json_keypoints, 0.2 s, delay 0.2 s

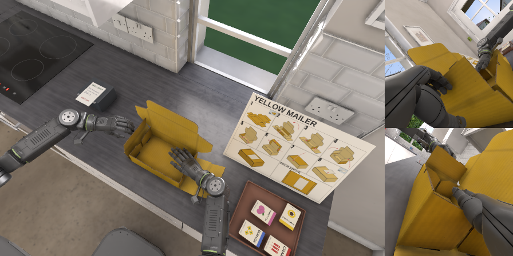R 531 -81 10, 1 48 -88, 38 81 45, 24, tips 42 88 63, 23 121 81, 4 129 86, -15 121 82, -34 104 70. L 526 160 97, 30 -61 -74, -33 66 -67, 50, tips 13 -8 105, 18 -70 105, 3 -71 105, -10 -71 102, -23 -73 91. Base. Camera 290 -220 844, 46 20 -87, 48 -88 5
{"right": {"points": [530.1, -138.9, 115.5, 523.1, -98.7, 0.5, 539.7, -63.3, 20.2], "thumb": [42.0, 88.2, 63.2], "index": [22.7, 120.5, 81.2], "middle": [3.5, 128.6, 86.0], "ring": [-15.0, 121.2, 82.1], "little": [-34.1, 104.1, 69.8]}, "left": {"points": [490.0, 232.6, 185.8, 514.1, 182.8, 73.7, 537.1, 136.9, 120.7], "thumb": [12.9, -8.2, 104.8], "index": [18.1, -70.0, 105.4], "middle": [3.5, -70.7, 105.4], "ring": [-10.4, -71.3, 102.1], "little": [-22.7, -72.6, 91.5]}, "base": [0.0, 0.0, 0.000]}

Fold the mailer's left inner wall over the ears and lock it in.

{"right": {"points": [529.3, -140.0, 108.8, 521.1, -99.2, -6.0, 538.6, -62.7, 14.7], "thumb": [44.9, 86.9, 63.3], "index": [22.8, 120.5, 81.2], "middle": [3.8, 128.9, 86.1], "ring": [-15.1, 121.4, 82.0], "little": [-33.6, 103.3, 71.8]}, "left": {"points": [519.3, 193.7, 165.9, 538.7, 132.3, 58.7, 548.0, 85.4, 110.4], "thumb": [12.5, -7.8, 104.7], "index": [18.1, -71.6, 105.4], "middle": [3.4, -70.9, 105.3], "ring": [-10.4, -71.6, 102.0]}}
